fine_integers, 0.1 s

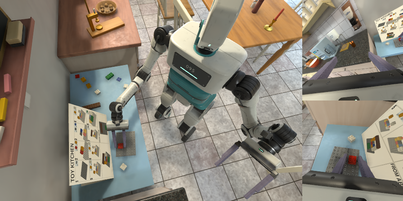R 590 -92 38, 48 52 -71, 74 -68 0, 46. L 397 406 406, 92 -13 -37, -30 -85 -43, 128. Base. Camera 626 170 1078, -35 -29 -89, -68 73 3
59049,-9195,3826,-24234,-10687,-10070,4609,39747,40606,40623,-23312,7552,-16450,12800,0,0,0

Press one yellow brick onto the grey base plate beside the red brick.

57901,-11111,5967,-24237,-10693,-10061,4609,39734,40605,40613,-23314,7550,-16451,12800,-5,3,2
